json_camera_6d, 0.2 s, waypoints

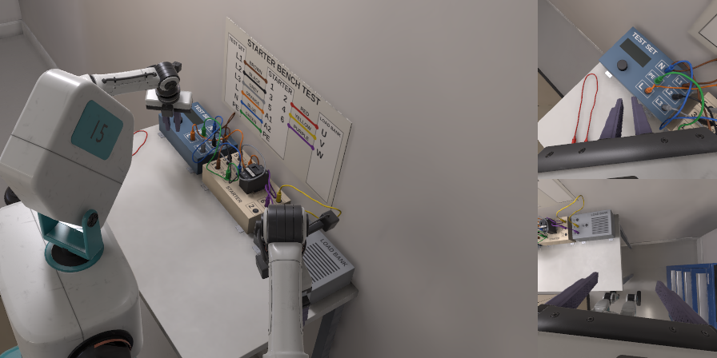R 26 206 1112, 1 53 85, 37 79 -50, 128. L -297 -164 1851, -7 45 89, 99 10 3, 19. Base. Camera 1309, 10 -73 -68
{"right": {"position": [0.026, 0.206, 1.112], "rotation": [0.929, -0.318, 0.187, 0.369, 0.786, -0.495], "gripper": 0.128}, "left": {"position": [-0.297, -0.164, 1.851], "rotation": [0.073, -0.890, 0.451, 0.995, 0.096, 0.029], "gripper": 0.019}, "base": [0.000, 0.000, 0.000]}

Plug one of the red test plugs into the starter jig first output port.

{"right": {"position": [0.027, 0.206, 1.111], "rotation": [0.929, -0.319, 0.187, 0.369, 0.787, -0.495], "gripper": 0.128}, "left": {"position": [-0.346, -0.142, 1.852], "rotation": [0.055, -0.823, 0.565, 0.995, 0.094, 0.040], "gripper": 0.022}, "base": [0.000, 0.000, 0.000]}
